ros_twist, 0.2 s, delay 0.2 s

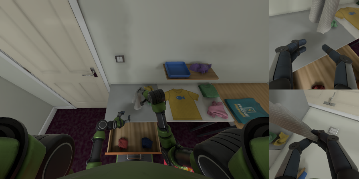R 503 -38 1149, 70 54 -47, 12 55 82, 0, tips 0 2 142, 12 0 146, -12 -3 144. L 375 76 956, 71 -40 -57, -48 -87 1, 43, tips 0 30 145, 12 -29 147, -12 -29 147. Base. Head 0 55. Camera 104 0 1738, 57 0 -82, 0 -100 0

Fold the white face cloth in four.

right_twist: {linear: {x: 0.003, y: 0.000, z: -0.001}, angular: {x: -0.65, y: -0.17, z: 0.12}}
right_gripper: {position: 0.000}
right_thumb: {thumb_x: 0.000, thumb_y: 0.000, thumb_z: 0.000}
right_index: {index_x: 0.000, index_y: 0.000, index_z: 0.000}
right_middle: {middle_x: 0.000, middle_y: 0.000, middle_z: 0.000}
left_twist: {linear: {x: 0.000, y: 0.000, z: 0.000}, angular: {x: 0.00, y: 0.00, z: 0.00}}
left_gripper: {position: 0.043}
left_thumb: {thumb_x: 0.000, thumb_y: 0.000, thumb_z: 0.000}
left_index: {index_x: 0.000, index_y: 0.000, index_z: 0.000}
left_middle: {middle_x: 0.000, middle_y: 0.000, middle_z: 0.000}
cmd_vel: {linear: {x: 0.000, y: 0.000}, angular: {z: 0.00}}
head: {pan: 0.00, tilt: 0.00}
